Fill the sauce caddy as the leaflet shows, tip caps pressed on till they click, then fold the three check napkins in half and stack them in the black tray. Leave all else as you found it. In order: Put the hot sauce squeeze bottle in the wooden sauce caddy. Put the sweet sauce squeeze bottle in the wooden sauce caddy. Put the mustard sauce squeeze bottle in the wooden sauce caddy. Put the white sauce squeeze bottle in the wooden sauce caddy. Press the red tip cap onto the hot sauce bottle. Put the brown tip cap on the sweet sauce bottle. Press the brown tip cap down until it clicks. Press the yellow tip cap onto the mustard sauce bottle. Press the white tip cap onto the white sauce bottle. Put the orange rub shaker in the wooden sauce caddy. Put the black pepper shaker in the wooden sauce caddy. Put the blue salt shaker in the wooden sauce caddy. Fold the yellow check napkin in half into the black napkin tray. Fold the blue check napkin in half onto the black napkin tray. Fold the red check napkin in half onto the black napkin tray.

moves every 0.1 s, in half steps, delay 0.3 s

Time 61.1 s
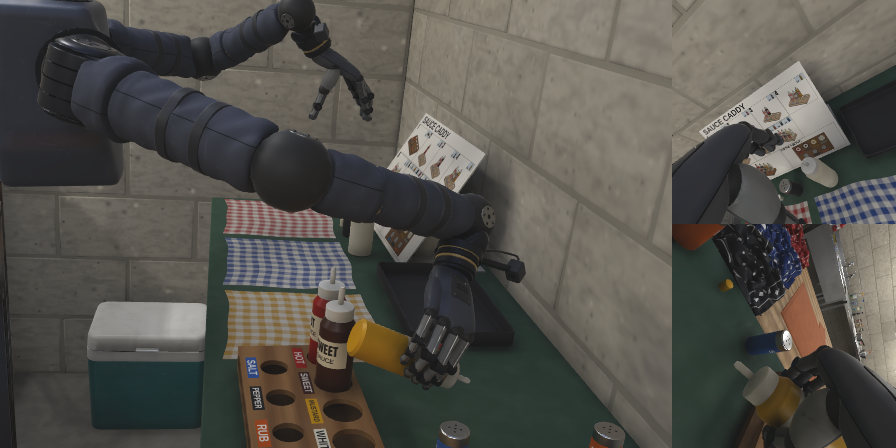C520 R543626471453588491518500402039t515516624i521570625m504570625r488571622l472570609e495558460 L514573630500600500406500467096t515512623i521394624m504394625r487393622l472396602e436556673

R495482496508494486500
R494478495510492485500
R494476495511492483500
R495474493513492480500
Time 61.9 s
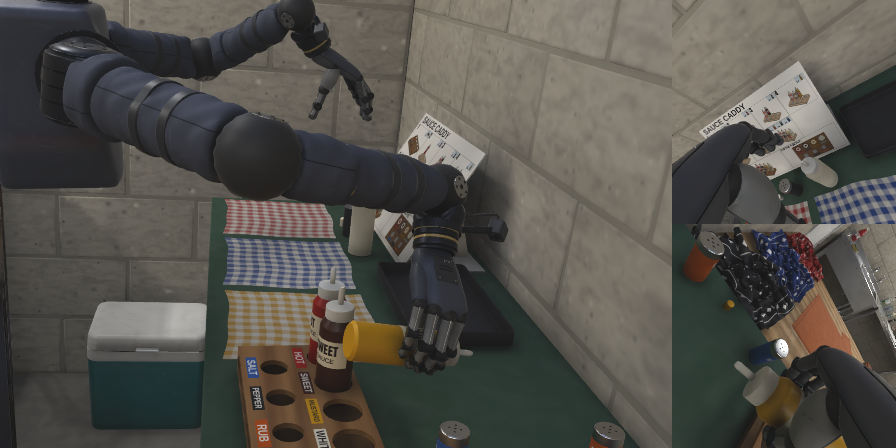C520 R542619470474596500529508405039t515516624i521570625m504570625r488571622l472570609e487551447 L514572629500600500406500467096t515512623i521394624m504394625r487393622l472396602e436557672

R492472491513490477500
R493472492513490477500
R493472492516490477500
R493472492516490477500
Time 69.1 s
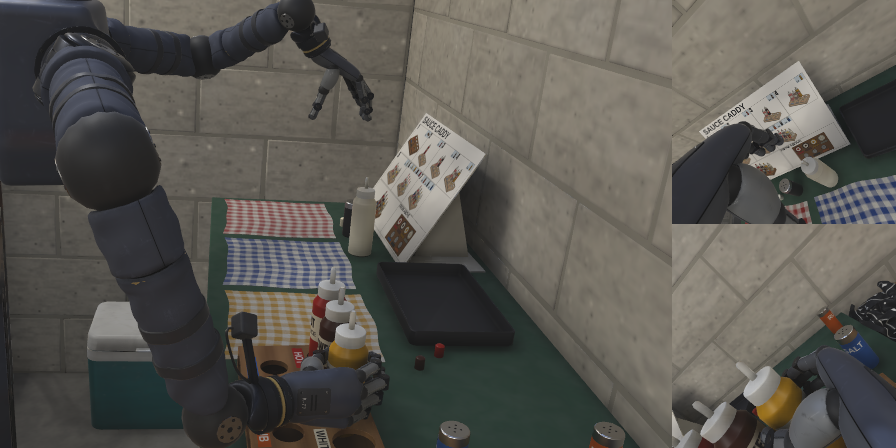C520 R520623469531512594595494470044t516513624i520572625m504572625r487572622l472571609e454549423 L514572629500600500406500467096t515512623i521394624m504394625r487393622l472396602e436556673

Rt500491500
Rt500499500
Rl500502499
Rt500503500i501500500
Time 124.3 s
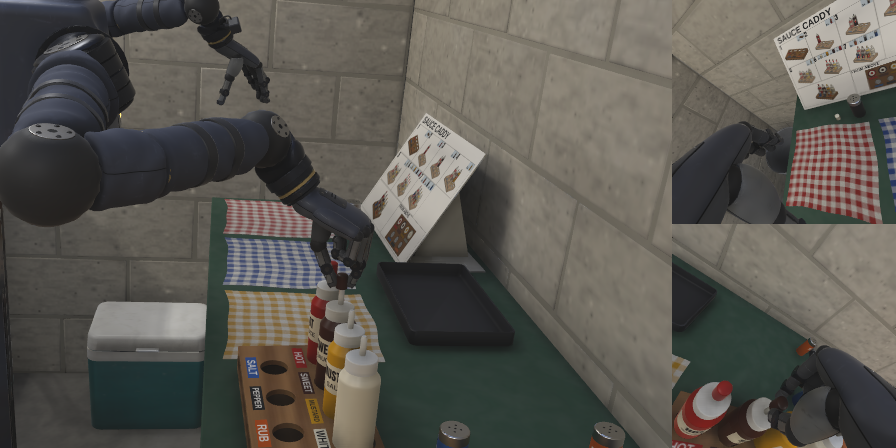C520 R515601486508600499600492495003t516533624i516557626m507545562r490543556l478541551e440553420 L460576672500600500422500437096t515512623i521394624m504394625r487393622l472396602e367544687

R500504500
hold
hold
hold
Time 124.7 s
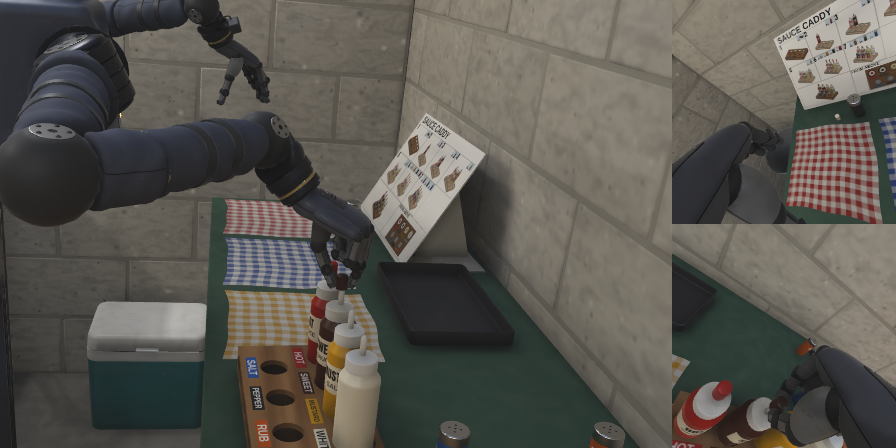C520 R515602486508600499600492495003t516533624i516557626m507545562r490543556l478541551e440553420 L460576672500600500422500437096t515512623i521394624m504394625r487393622l472396602e367544687

R499502502
hold
R500502500
hold
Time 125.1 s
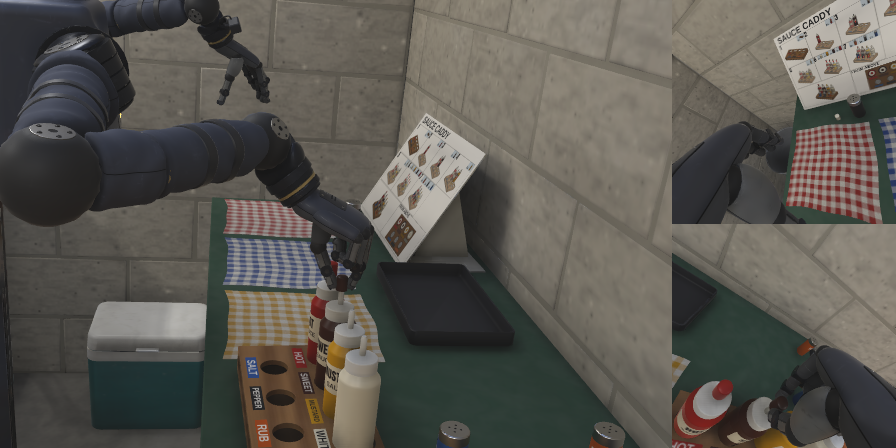C520 R515602486508600499600492495003t516533624i516557626m507545562r490543556l478541551e440553420 L460576672500600500422500437096t515512623i521394624m504394625r487393622l472396602e367544687

hold
hold
R500502500
hold
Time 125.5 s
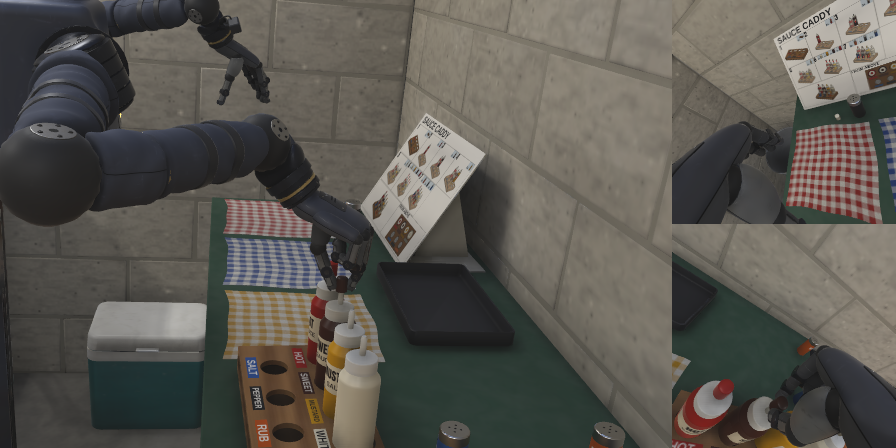C520 R515602486508600499600492495003t516533624i516557626m507545562r490543556l478541551e440553420 L460576672500600500422500437096t515512623i521394624m504394625r487393622l472396602e367544687

R500502500
hold
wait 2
R500502500
hold
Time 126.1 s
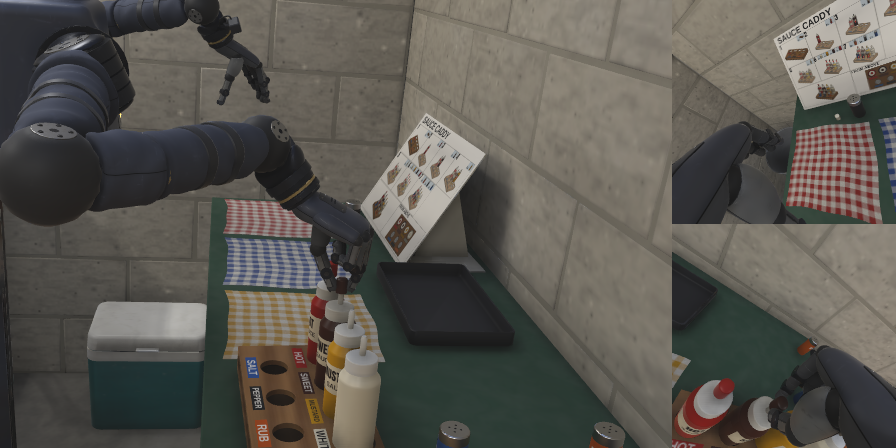C520 R515603486508600499600492495003t516533624i516557626m507545562r490543556l478541551e440553420 L460576672500600500422500437096t515512623i521394624m504394625r487393622l472396602e367544687

R500502500
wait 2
Rt501516495
hold
R500502500
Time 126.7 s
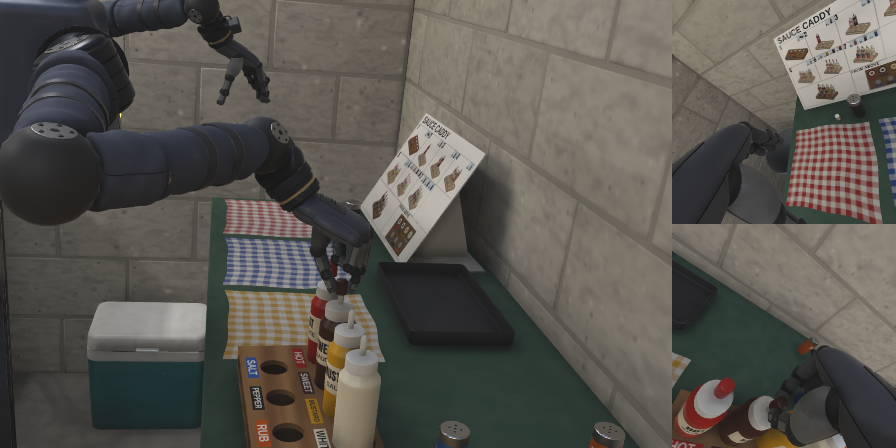C520 R515603486508600499600492495003t516533624i516557626m507545562r490543556l478541551e441553420 L460576672500600500422500437096t515512623i521394624m504394625r487393622l472396602e367544687

hold
R500502500
hold
hold
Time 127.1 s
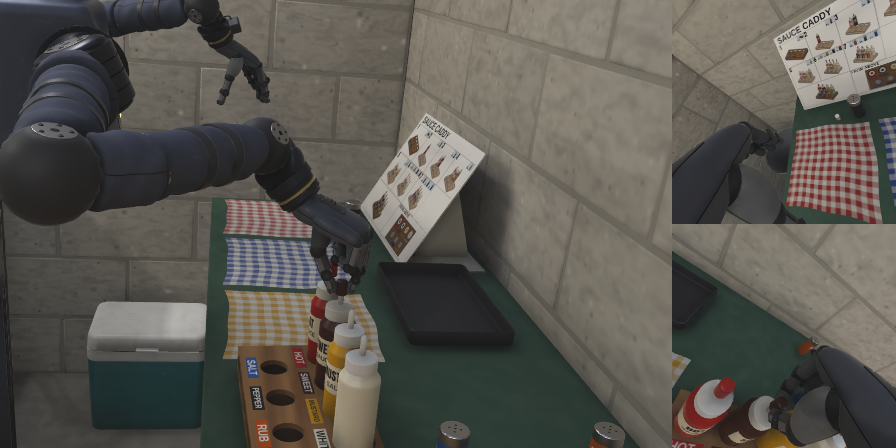C520 R515603486508600499600492495003t515533624i516557626m507545562r490543556l478541551e441553420 L460576672500600500422500437096t515512623i521394624m504394625r487393622l472396602e367544687

Rt501508498i501491497
Rt501500500i500499500
R500500500t500499500i500501500
Rt500497500i500503500
Rt500496500i500503500
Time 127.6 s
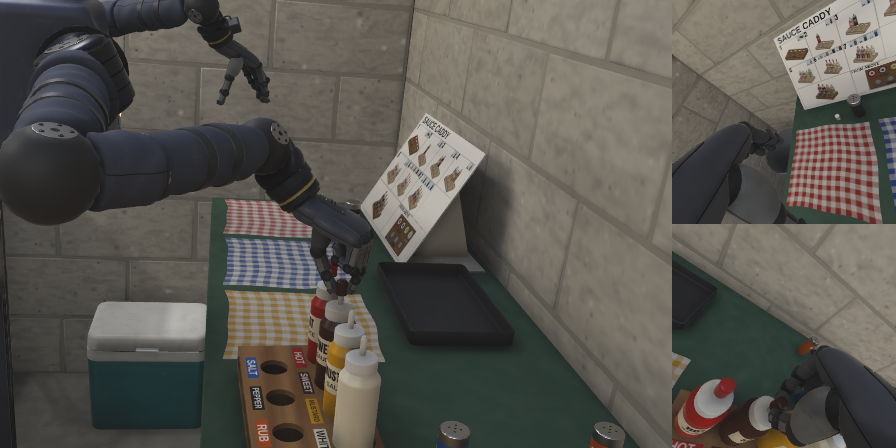C520 R515603486508600499600492495003t515533624i516557626m507545562r490543556l478541551e441553420 L460576672500600500422500437096t515512623i521394624m504394625r487393622l472396602e367544687

Rt500494500i499507500m500500502r500499502l500499501
Rt500497500m500497504r500496504l500498505
Rt500499500m500500506r500499505
Rm500498506r500499503
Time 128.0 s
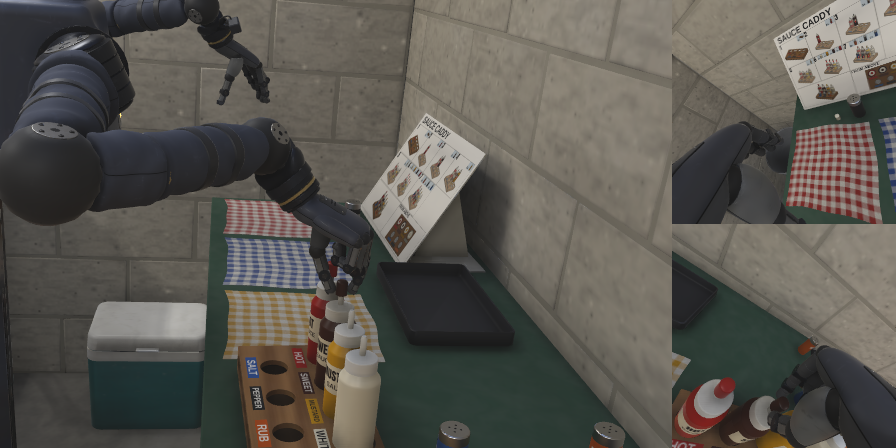C520 R515604486508600499600492495008t515530624i516561626m507545562r490543556l478541551e441553420 L460576672500600500422500437096t515512623i521394624m504394625r487393622l472396602e367544687

Rm500500507r500500502l501500502
Rr500500502
Ri500499499r500500502l501500502
R500496500m499501502r500500502l500500502
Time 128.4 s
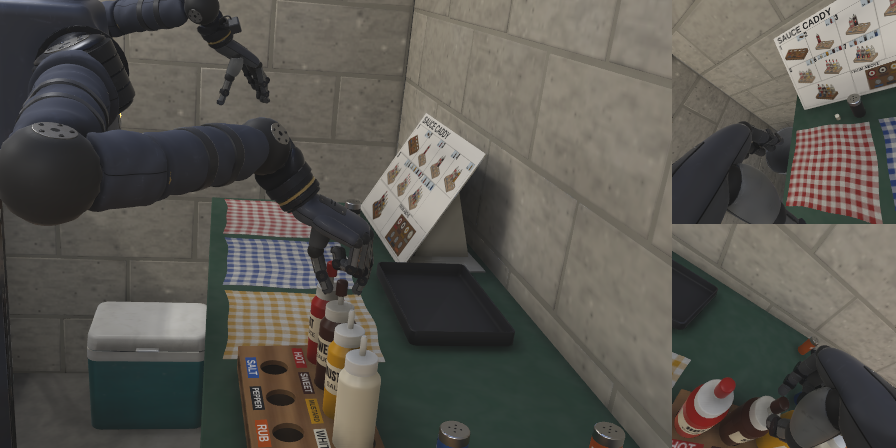C520 R515604486508600499600492495013t515527624i515567626m507543568r490541561l478539555e441553420 L460576672500600500422500437096t515512623i521394624m504394625r487393622l472396602e367544687

R499488502r500500502
R500482500500500503500m500500501r500500502l500500502
R501478498501500508500r500500502
R501480498501500511500t500503500i500499500
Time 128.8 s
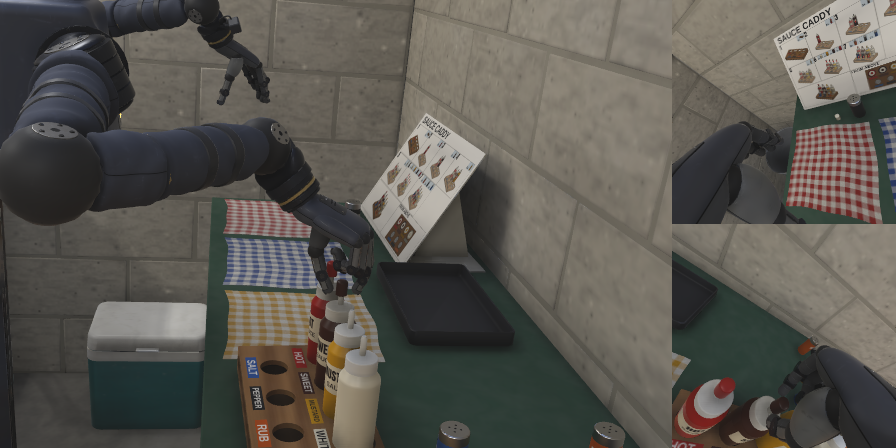C520 R515603486508600499600492495013t515527624i515566625m506543573r490541563l479539558e441552420 L460576672500600500422500437096t515512623i521394624m504394625r487393622l472396602e367544687

R501486498500500510500t501509498i501493498m500500498r500500499l501500499
R501492498501500506500t500503499i500498499m499500500r500499500l501500500
R498496499500500503500t501508498i501492498m500500498r500500499l500500498
Rt499498501i499503501m500500501r500500501l500500501
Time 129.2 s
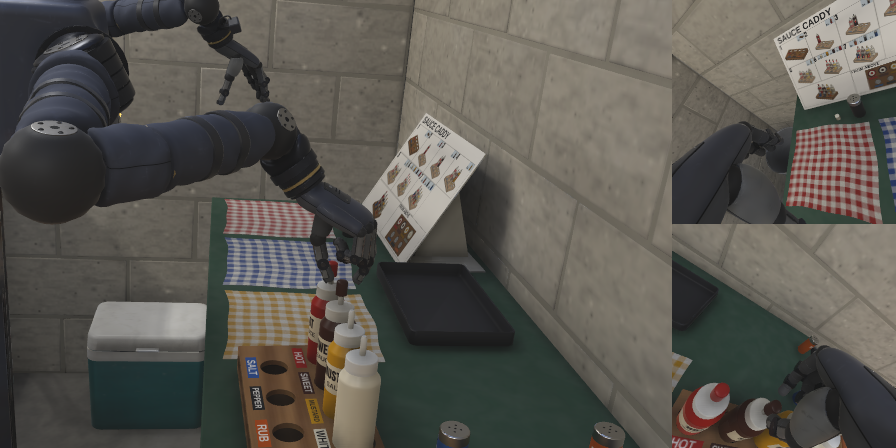C520 R515599486503600500600497495012t515528624i516566625m506543574r490541565l478539560e442552420 L460576672500600500422500437096t515512623i521394624m504394625r487393622l472396602e367544687

R500500500t500504499i500497499m500500499r500500499l500500499
Rt499500502i499501502m500500502r500500501l500500501
hold
Rt500501501i500500501
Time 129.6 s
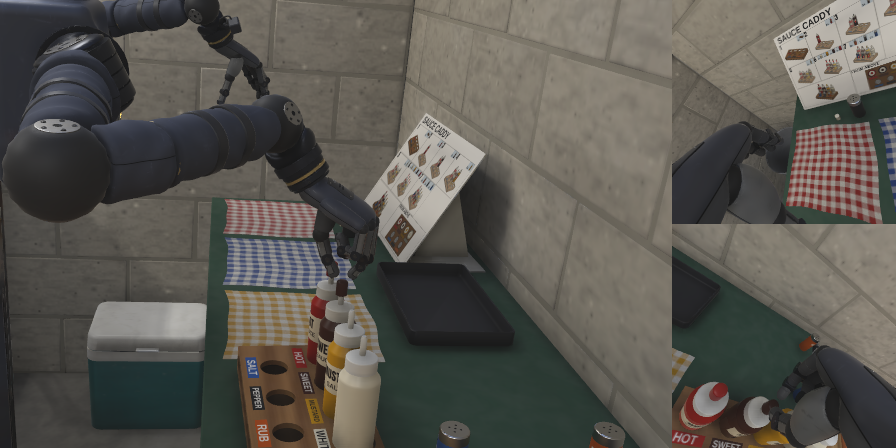C520 R515598485500600500600500495002t516535623i516560624m506543573r490540565l479539558e442552420 L460576672500600500422500437096t515512623i521394624m504394625r487393622l472396602e367544687

Rt500505500i501495500
Rt500506500
Ri500495500
Rt500505500i500495500
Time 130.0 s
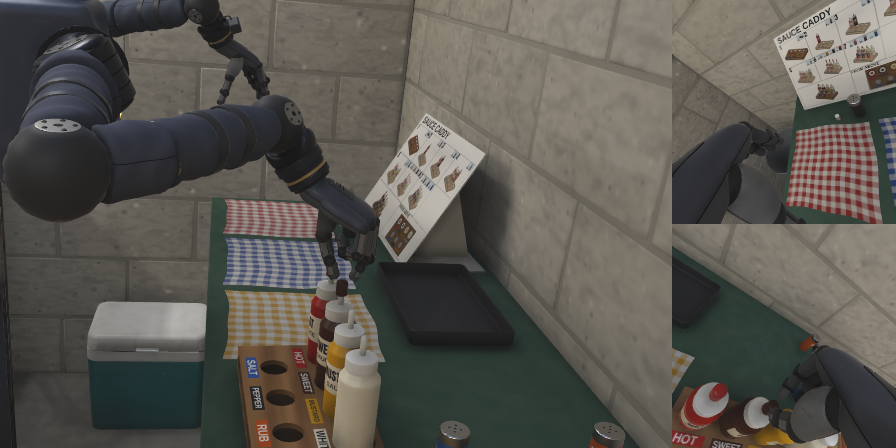C520 R515598485500600500600500495002t515535625i516561626m506543575r490540566l478539559e443552420 L460576672500600500422500437096t515512623i521394624m504394625r487393622l472396602e367544687

Ri501495500
Rt500502500i501496500
Rt500509497i501492497m500500499r500500499l501500499
Rt501517493i502484493m500500497r500500497l501500497
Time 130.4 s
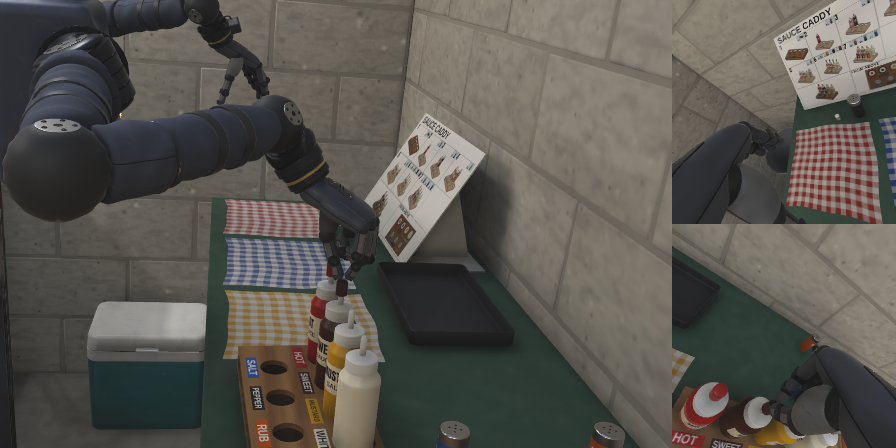C520 R515598485500600500600500495000t515541625i516555626m506543575r490540566l478539559e443552420 L460576672500600500422500437096t515512623i521394624m504394625r487393622l472396602e367544687

Rt500510497i501492497
Rt501504499i501496499m500500497r500500497l501500497
Rm500500497r500500497l500500498
Rt501504498m500500497r500501498l500501498
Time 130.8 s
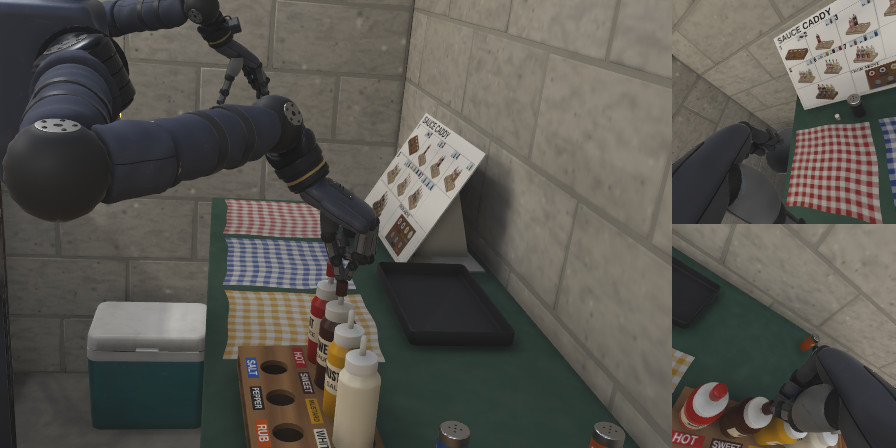C520 R515598485500600500600500495000t515543624i516553626m506543573r490540564l479539558e443552420 L460576672500600500422500437096t515512623i521394624m504394625r487393622l472396602e367544687

Rm500500497
R497504500i501496498
R497506500
R497506500
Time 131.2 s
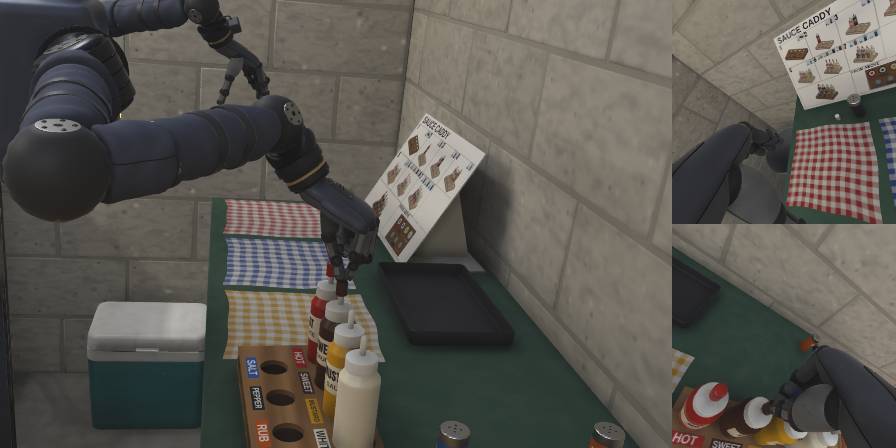C520 R515598485500600500600500495000t515542625i517554626m506543569r490540561l479540555e443552420 L460576672500600500422500437096t515512623i521394624m504394625r487393622l472396602e367544687

R500508500t501511496i502489496m500500501
R500510500t501514495i502486495m500501499r500501499
R498512499t501508498i501492498
R498516499i500493498m500501500r499500500
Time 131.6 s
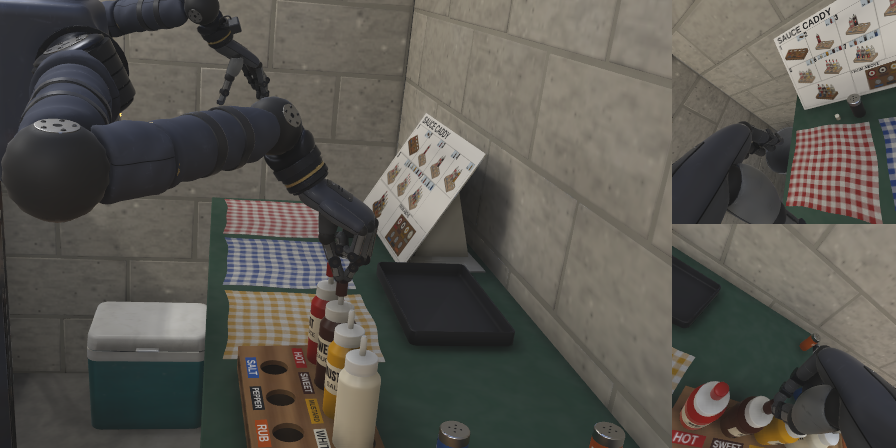C520 R515599486501600500600499495000t515543624i517554625m506543568r490541561l479540555e442552420 L460576672500600500422500437096t515512623i521394624m504394625r487393622l472396602e367544687

R498518499m500500502l500500501
R498522499t501508498i500492497r500499501
Rr500500501
R500522497t502509498i501490497
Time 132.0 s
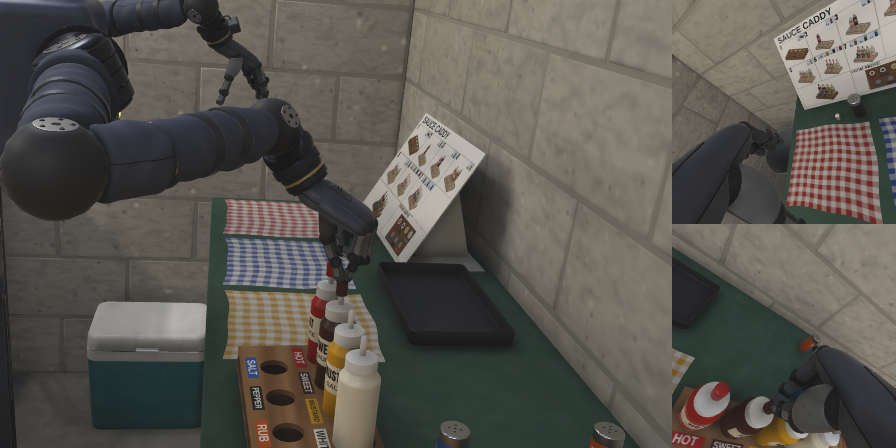C520 R515599486501600500600499495000t514544624i517553626m506544567r490542560l479540554e442551420 L459576672500600500422500437096t515512623i521394624m504394625r487393622l472396602e367544687

Rt503510497i502489496
Rt503511496i502488495m500500499r500500499
Rt503512496i503487495l500500499
Rt503513495i503485494m500500498
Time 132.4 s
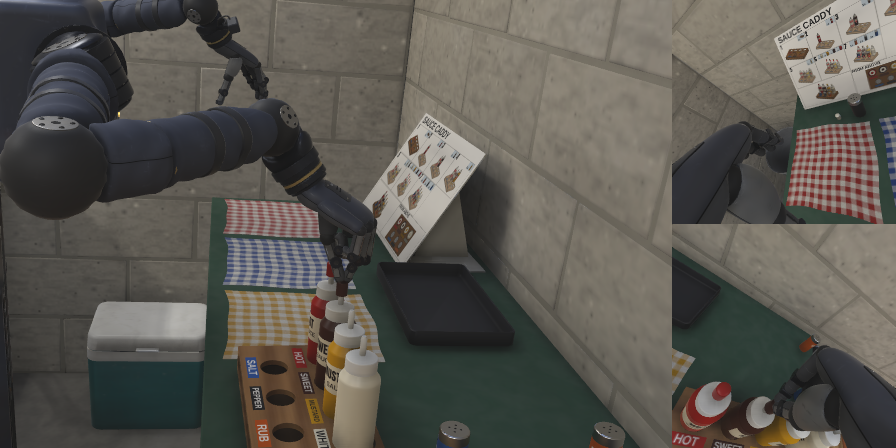C520 R515599486502600500600498495000t513544624i516554626m506544569r490541561l478540555e442551420 L459576672500600500422500437096t515512623i521394624m504394625r487393622l472396602e367544687

R501526496
R500528497t502515494i501483493m500500498r500501498l501501499
R500530497t503516494i502482493l501501498
R501532496t504517493i504481492r500501498
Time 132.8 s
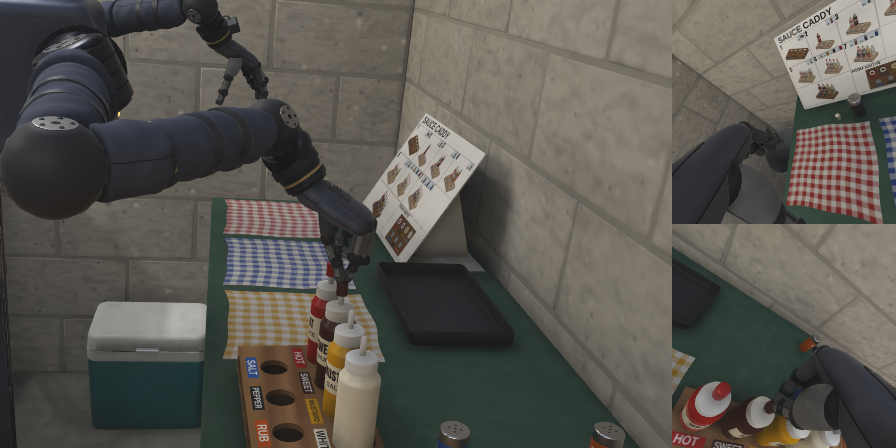C520 R514599486502600500600498495000t514545624i518554626m506544568r490541560l478540555e442551420 L459576672500600500422500437096t515512623i521394624m504394625r487393622l472396602e367544687

R501536496t504518492i504480491m500500499
Rt503519492i502478491m500500498r500501499l500500499
Rt505520491i505477490r500501499
hold
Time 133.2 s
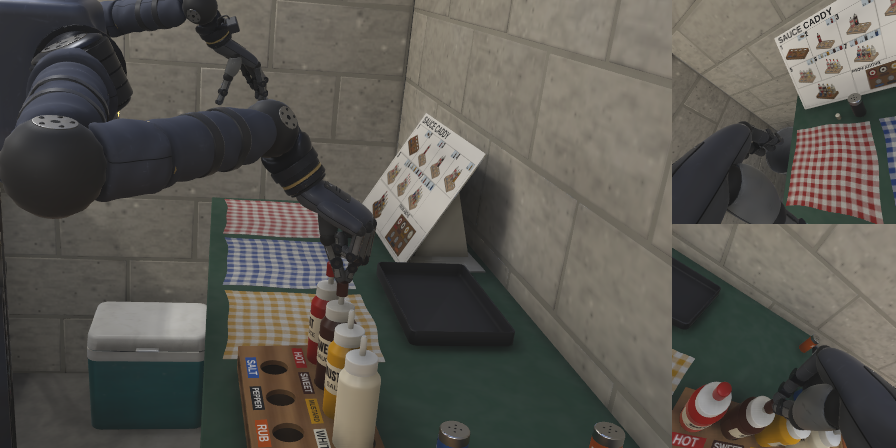C520 R514599486502600500600498495000t514545624i518554626m506544566r490542558l479541553e442551420 L459576672501600500422500437096t515512623i521394624m504394625r487393622l472396602e367544687

hold
R502528494t505524490i505475488m500501499r500500499l500501499
R503522492t505525489i505474487
R503514492t505526488i505473486
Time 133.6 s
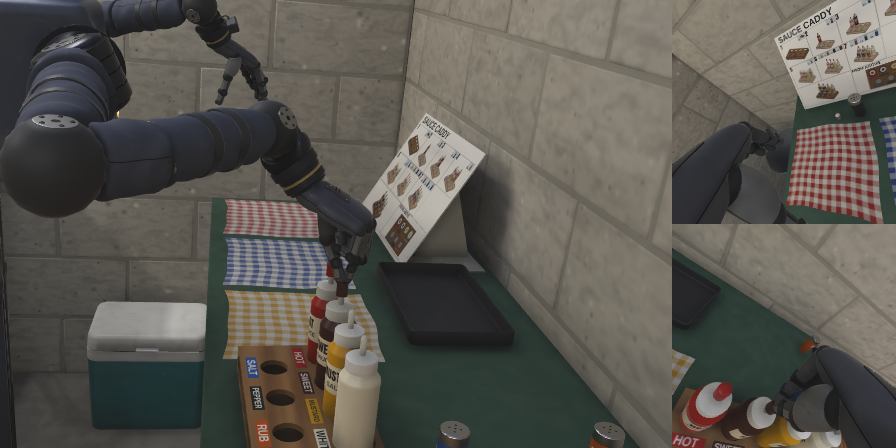C520 R515599486503600500600497495000t513544624i516554626m506544564r490543557l478541552e443551420 L459576672501600500422500437096t515512623i521394624m504394625r487393622l472396602e367544687

R502506494
R502500497t504518492i503480491m500499503r500499502l501499502
R501494498t502505497i500492496m500498507r500497504l501499503
R500494500t501487500i498510499m500500507r500499505l500498504
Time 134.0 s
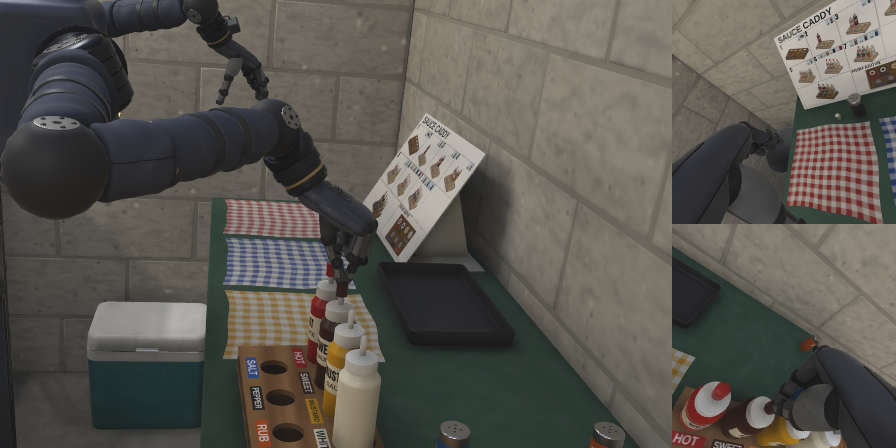C520 R515599486501600500600499495000t513544624i517553626m506545563r490543556l478542551e443551420 L459576672500600500422500437096t515512623i521394624m504394625r487393622l472396602e367544687

Rt502483501i498514500m500500506r500499504l501498506
Rt502485501m500500502l500499505
Rm500500502r500500502l500499504
Rm500500502r500500502
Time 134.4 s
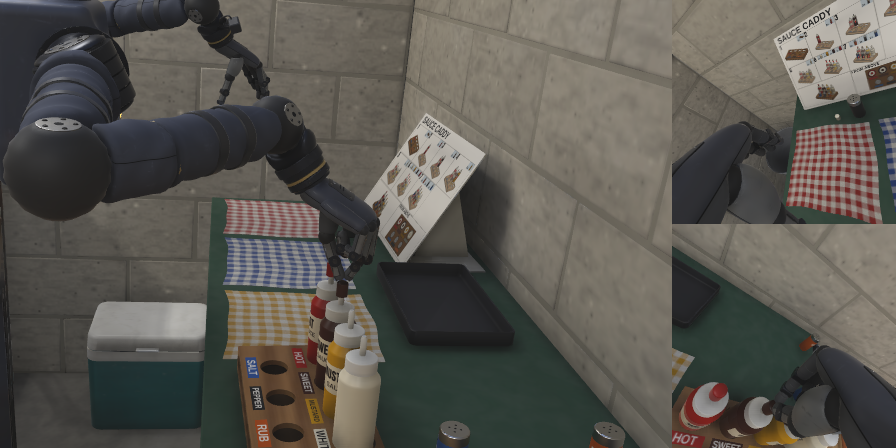C520 R515598485500600500600500495000t514538624i516556624m506544570r490541561l478540555e443551420 L460576672500600500422500437096t515512623i521394624m504394625r487393622l472396602e367545687

hold
Rr500500502
hold
R500506500
R498514499
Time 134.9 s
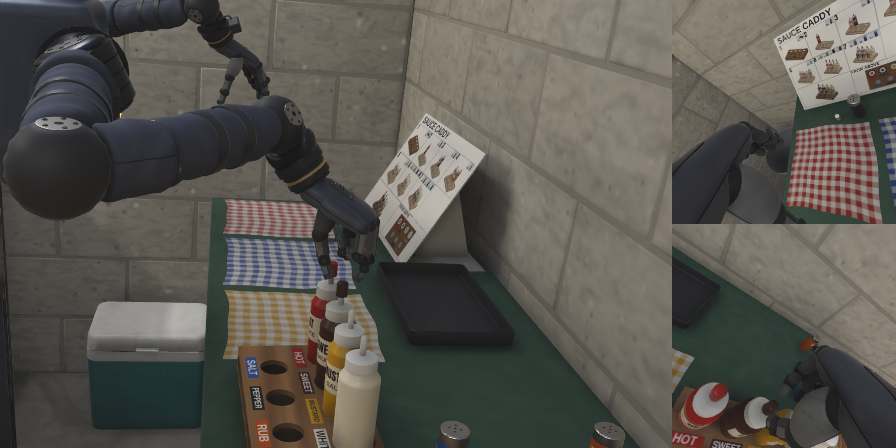C520 R515598485500600500600500495014t515527625i515567625m506544574r490540565l478539560e443551420 L460576672500600500422500437096t515512623i521394624m504394625r487393622l472396602e367544687

R498518499
R500520500
R500518500
R500514500
hold
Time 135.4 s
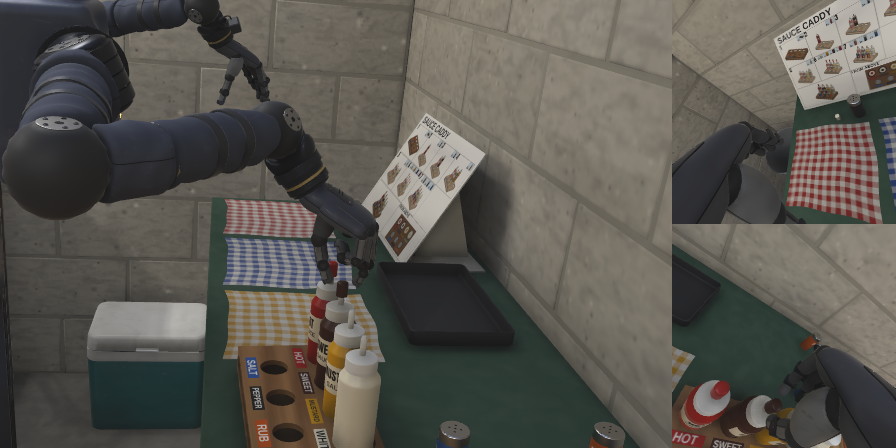C520 R515601485500600500600500495014t515526625i515567625m506544574r490541565l478539560e442551420 L460576672500600500422500437096t515512623i521394624m504394625r487393622l472396602e367544687

hold
hold
Rt500506500i500495500
hold
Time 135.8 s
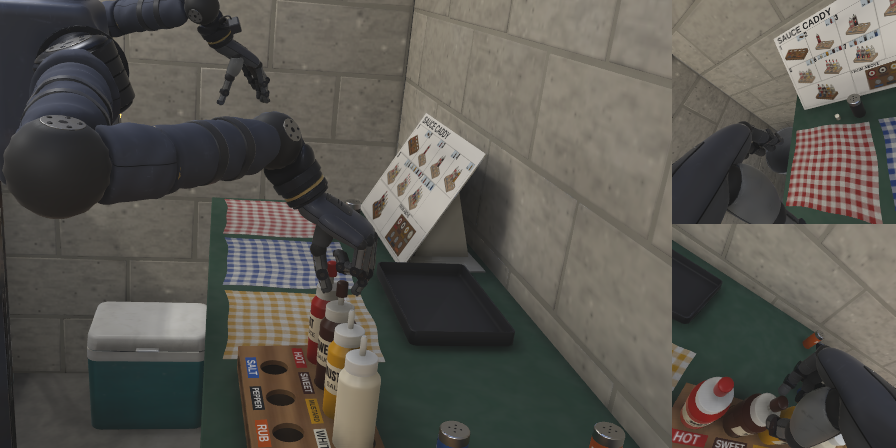C520 R515603485500600500600500495014t515526625i515567625m506544574r490541565l478539560e443551420 L460576672500600500422500437096t515512623i521394624m504394625r487393622l472396602e367544687

Rt499506500i500495500
Rt499506500i500494500
Rt500505500i501494500
Rt501505498i501494498
Rt502516494i503484494m500500498r500500498l501501498
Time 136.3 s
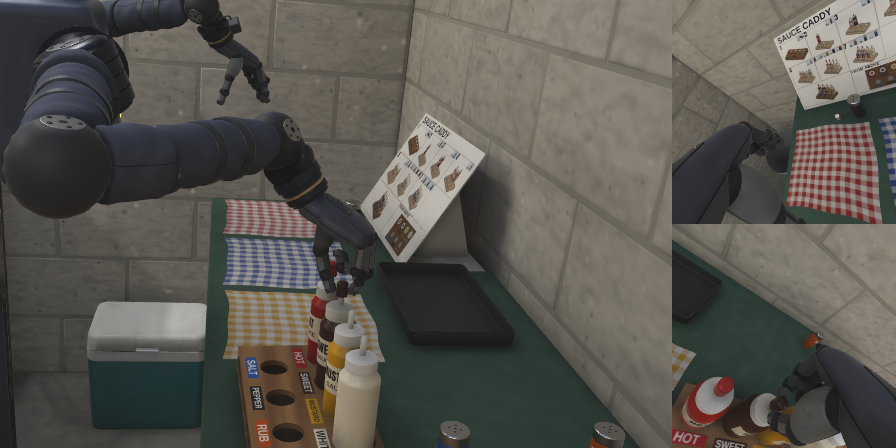C520 R515603485500600500600500495006t515532625i515562626m506544574r490541565l478539560e443551420 L460576672500600500422500437096t515512623i521394624m504394625r487393622l472396602e367544687

Rt503526489i504476489m500500497r500500497
Rt503528487i505474487m500500497l501500497
R500500500t503528488i503473487m500500497r500500497l501500497
Rm500500497r500500497
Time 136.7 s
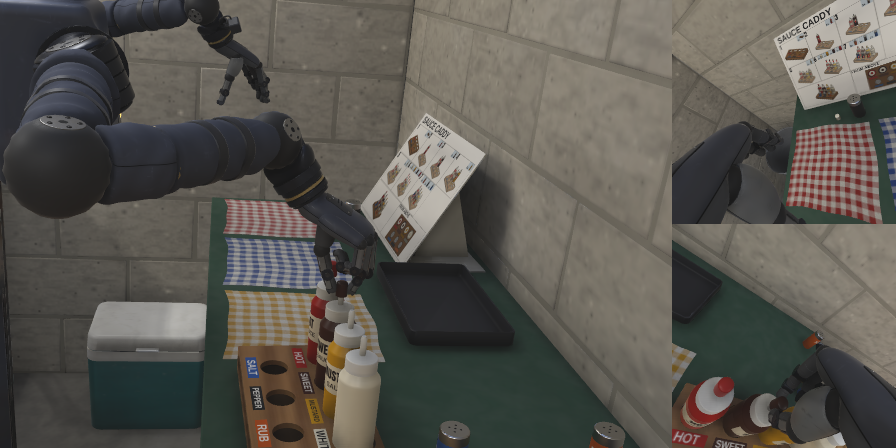C520 R515603485500600500600500495003t515534625i516559626m506544573r490541565l479539560e443551420 L460576672500600500422500437096t515512623i521394624m504394625r487393622l472396602e367544687

Rt505528488m500500497l500500498
R500498500m500500497r499500497l500500498
R500494500
R500492500t506528488m500500497r500501497l500501498
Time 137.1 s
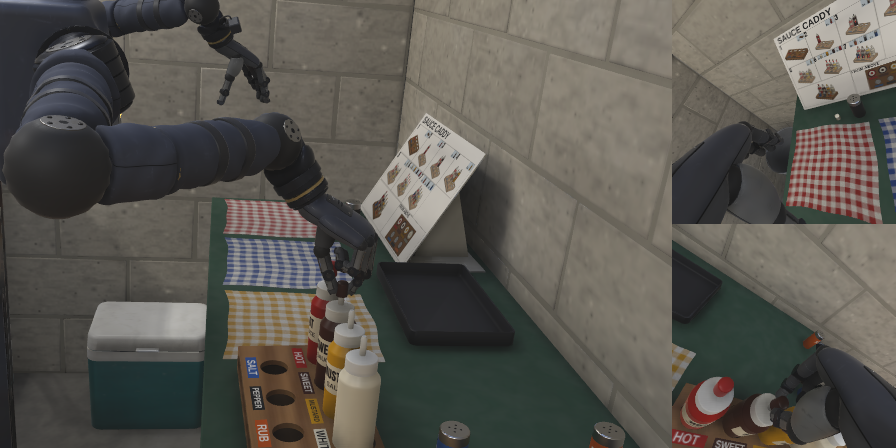C520 R515604485500600500600500495001t514535624i517559625m507544569r491541561l479539556e443551420 L460576672500600500422500437096t515512623i521394624m504394625r487393622l472396602e367544687

R500490500
R500492500m500500497l500501498
R499492502
Rm500501498r499501499l500501499
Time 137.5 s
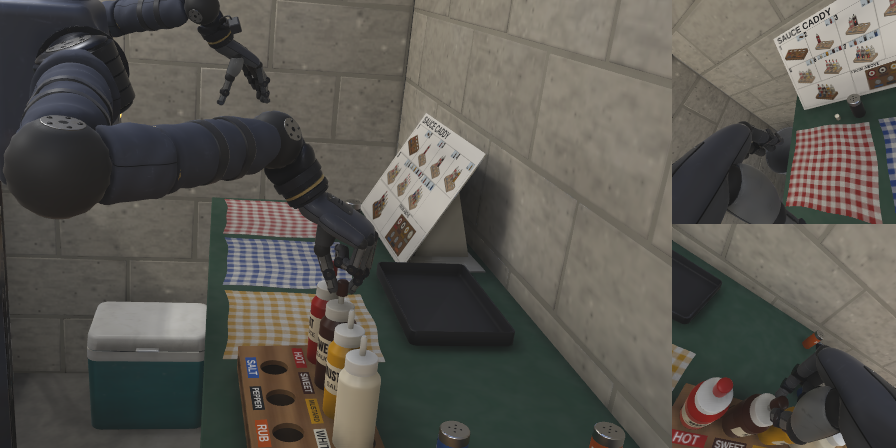C520 R515603485500600500600500495001t514535624i517559625m507544566r490541558l479540553e443551420 L460576672500600500422500437096t515512623i521394624m504394625r487393622l472396602e367544687

R500494500
hold
hold
hold
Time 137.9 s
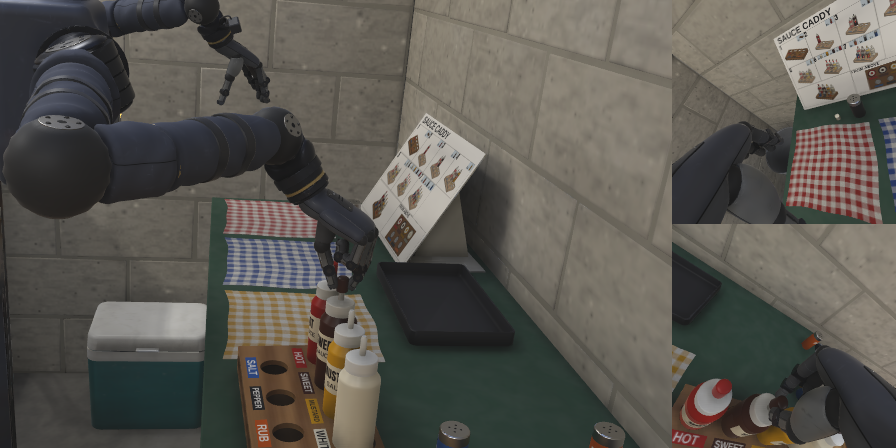C520 R515602485500600500600500495001t516535624i517559625m507545563r490542557l478541552e443551420 L460576672500600500422500437096t515512623i521394624m504394625r487393622l472396602e367544687

R499502502
R499508502e498506499
R500510500
R500508500t504522492i502480492r500501500
Rt501508498i500493498
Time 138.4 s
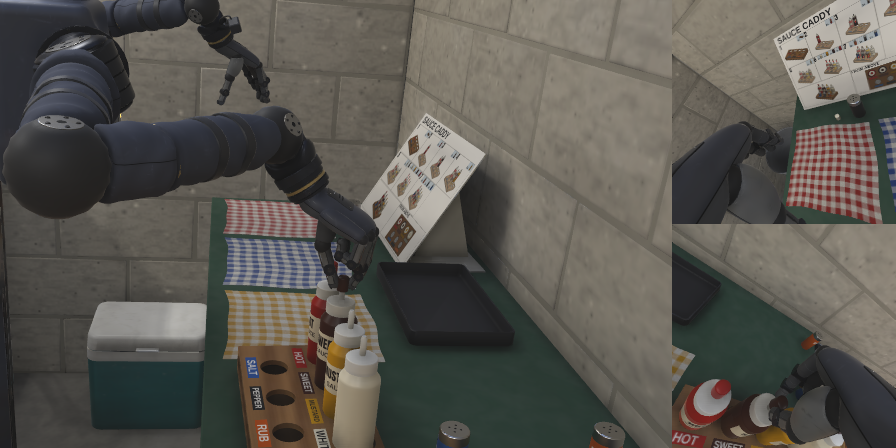C520 R515602485500600500600500495002t516535624i517559625m507545562r490542556l478541551e443551420 L460576672500600500422500437096t515512623i521394624m504394625r487393622l472396602e367544687

R497502500t500499500i501501500r500499500
Rt499498500i501502500r500499500
Rt499497500i501502500
Rt499496500i500503500
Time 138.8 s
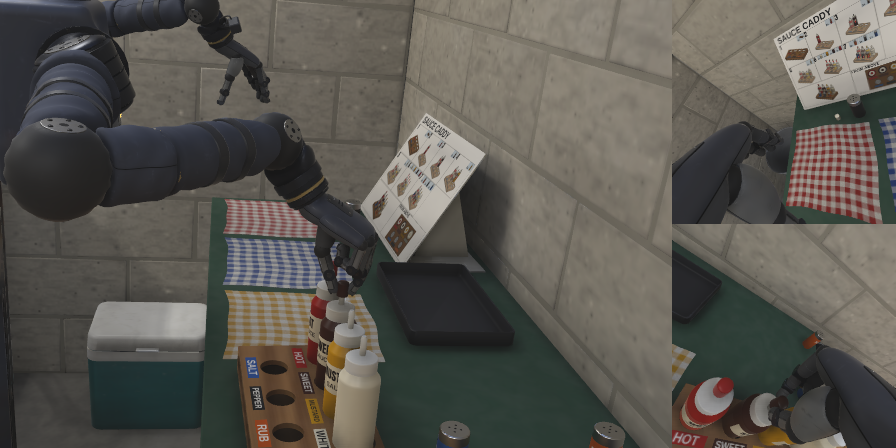C520 R515604485500600500600500495002t517535624i516559625m507545562r490543556l478541551e443551420 L460576672500600500422500437096t515512623i521394624m504394625r487393622l472396602e367544687

R500500500t499492500i499508500m500499505r500500503l500499501
Rm500498507r500499504l501498506
Rt500496500i499503500m500499508r500499507
Ri499500500m500500506l500499503
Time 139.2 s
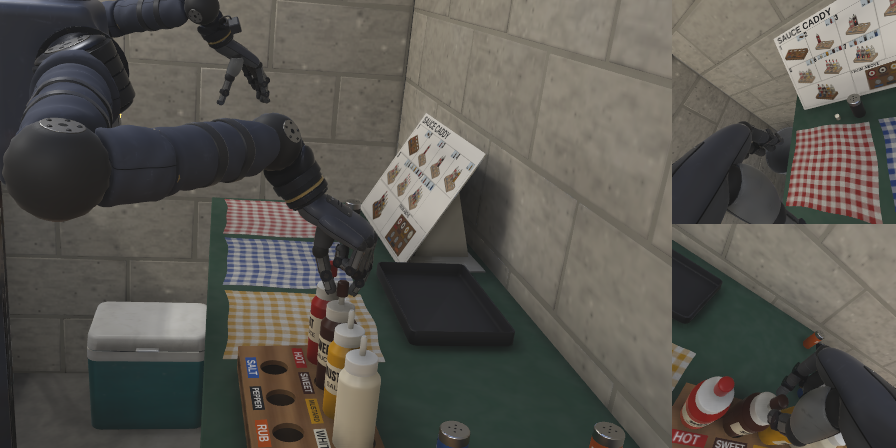C520 R515604485500600500600500495008t516531625i517563626m507545562r490542556l478541551e443551420 L460576672500600500422500437096t515512623i521394624m504394625r487393622l472396602e367545687

Rm500500505r500500504l500500502
Rm500500502l500500502
Rm500500502r500500502
hold
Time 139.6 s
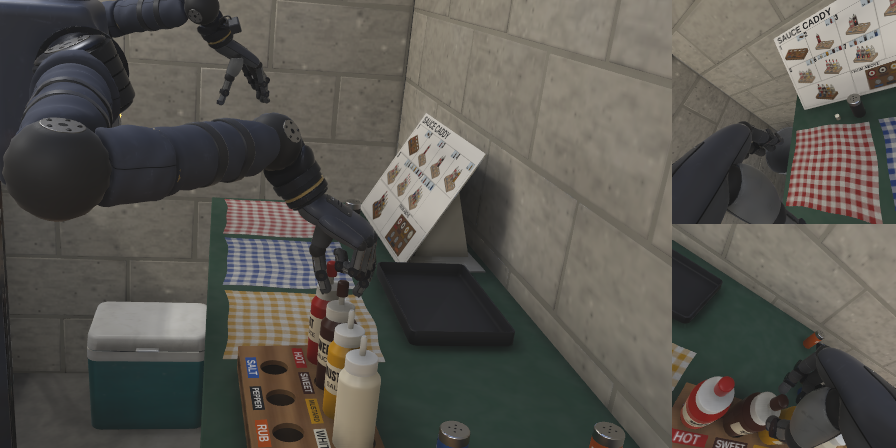C520 R515604485500600500600500495016t515525625i516569626m507543571r490540563l479539557e443551420 L460576672500600500422500437096t515512623i521394624m504394625r487393622l472396602e367545687

Rl501500501
R500498500t500498500i500502500
R500490500
R500480500
R500468500
R501458498
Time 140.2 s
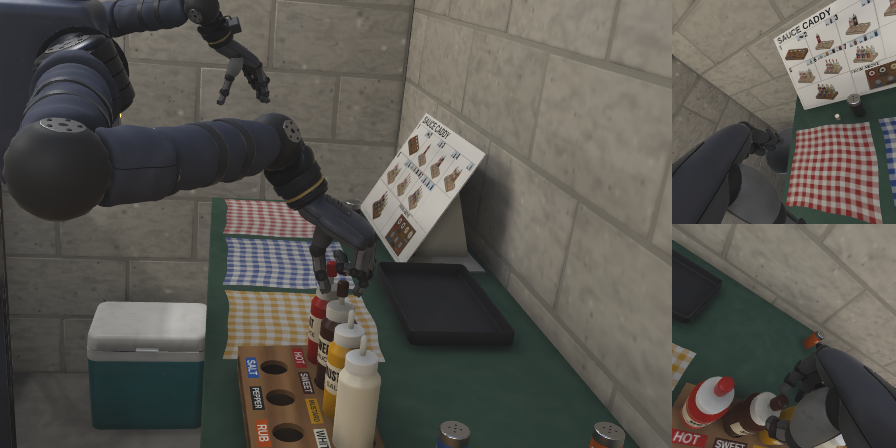C520 R515604485500600500600500495016t515525625i515569626m507543574r490540566l479539559e443551420 L460576672500600500422500437096t515512623i521394624m504394625r487393622l472396602e367545687

R511454493
R525458484500504500500
R549472470500508500500
R571486459500510500500
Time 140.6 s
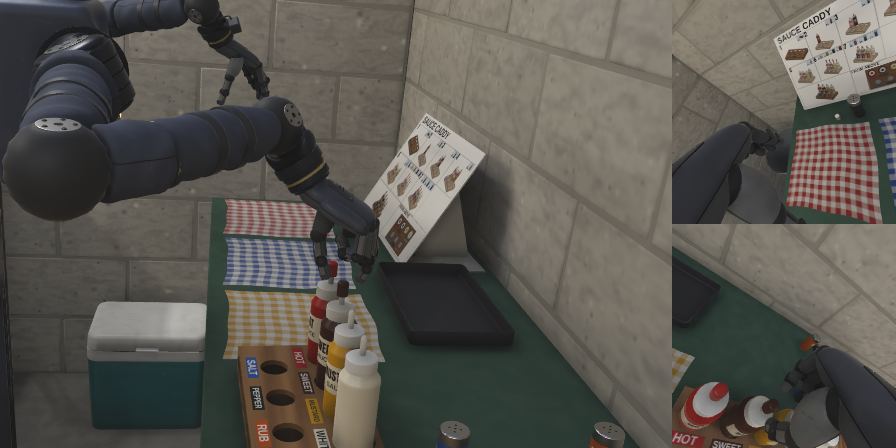C520 R515597485500600500600500495019t515523625i515571626m507543574r490540566l479539559e443551420 L460576672500600500422500437096t515512623i521394624m504394625r487393622l472396602e367545687

R581492452500512500500
R584494452500512500500
R583496453500512500500
R581496452500512500500
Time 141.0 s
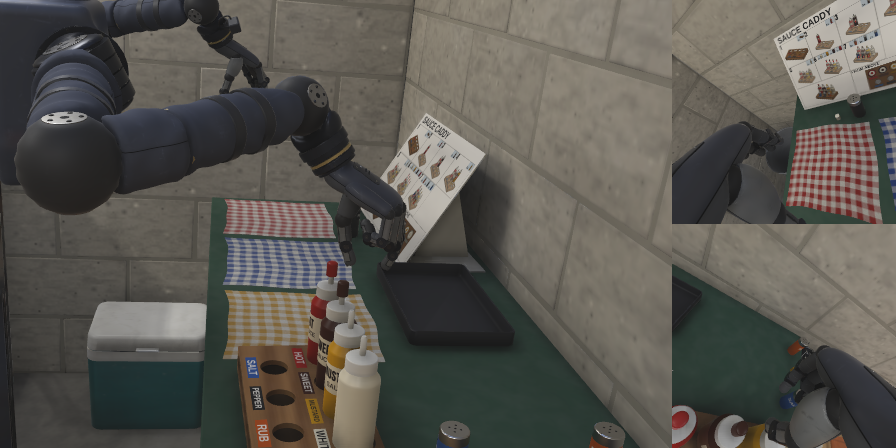C520 R525591480500600500600500490019t515523625i515571626m507543574r490540566l479539559e446549421 L460576672500600500422500437096t515512623i521394624m504394625r487393622l472396602e367545687

R580498451498512499500
R578504452498512499500
R576516453498512499500
R572530455500512497500e541480522
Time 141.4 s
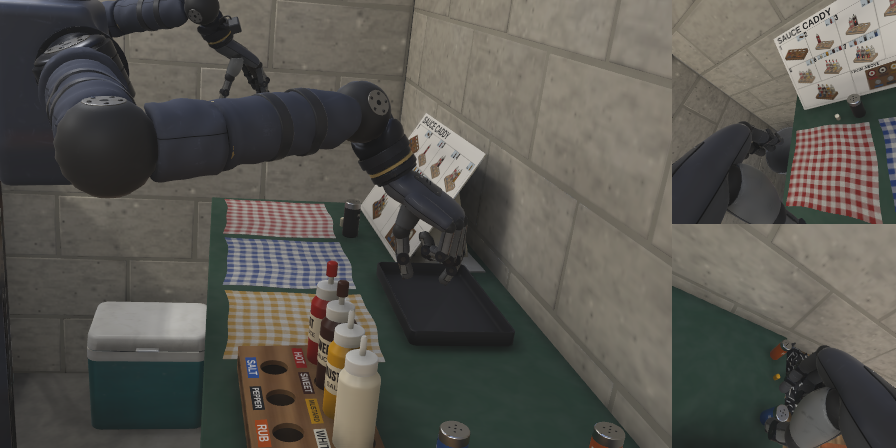C520 R543590469499600500598501481019t515523625i515571626m507543574r490540566l479539559e454545424 L460576672500600500422500437096t515512623i521394624m504394625r487393622l472396602e367544687

R566546458501514498500e543480523 Le502502501
R562556460500514500500
R559560460498512499500
R558566462498512499500
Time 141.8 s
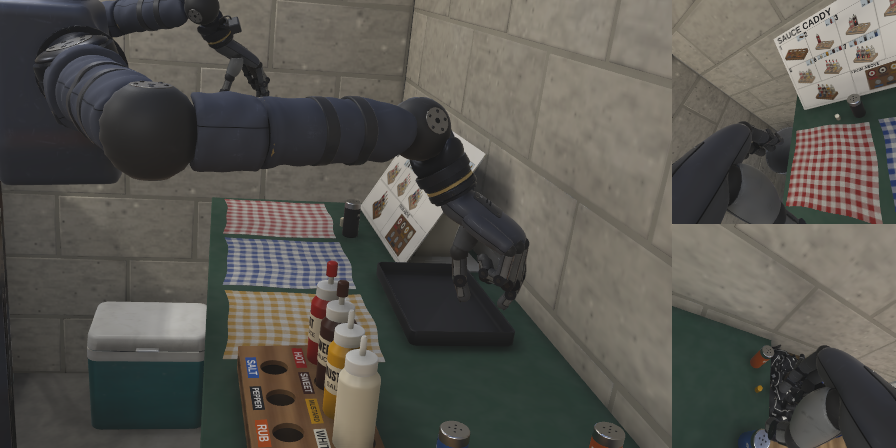C520 R559593459500600500596500473019t515523625i515571626m507543574r490540566l479539559e463541428 L460576672500600500422500437096t515512623i521394624m504394625r487393622l472396602e367544687

R554570464498512499500
R548572469498512499500
R534576476
R522580485501504498500
